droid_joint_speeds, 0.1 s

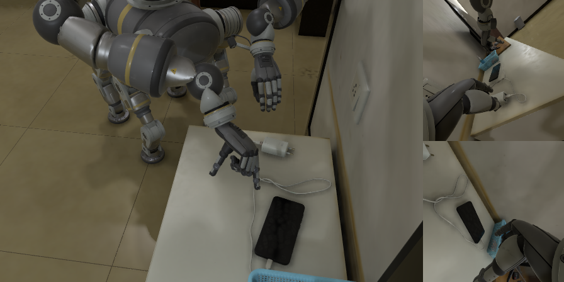R joints 82 47 -56 95 10 -48 18, 778 -265 129, 26 -43 -87, 86 52 0, 57, tips 12 -9 104, 12 86 105, 5 36 62, -9 34 55, -18 33 50. L joints 71 32 -76 112 -14 -54 60, 584 -16 93, 18 -10 -98, -85 49 -20, 26, tips 20 -51 94, 17 -89 104, 3 -90 105, -11 -90 102, -24 -87 86. Torso joints 11. Camera 1138 -594 704, -58 43 -70, 60 80 0

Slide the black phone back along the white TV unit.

done
